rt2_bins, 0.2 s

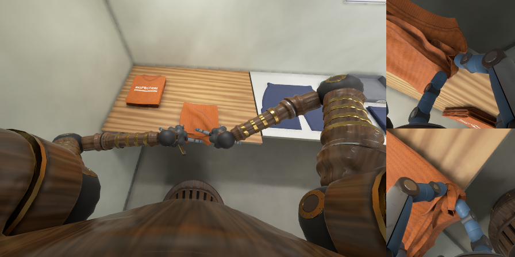R 501 -126 852, 50 -2 -87, -84 23 -49, 24, tips 0 -22 179, 146 0 157, 0 22 179, -146 0 158. L 487 121 852, 50 -9 -86, -83 22 -50, 25, tips 0 22 178, 145 0 159, 0 -22 178, -146 0 157. Base. Head 5 60. Camera 102 6 1629, 50 4 -87, 9 -100 0

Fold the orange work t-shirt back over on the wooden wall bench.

0 129 130 134 128 128 128 223 128 128 128 128 128 128 128 128 128 128 128 128 129 127 134 128 128 128 222 128 128 128 128 128 128 128 128 128 128 128 128 128 128 128 128 128
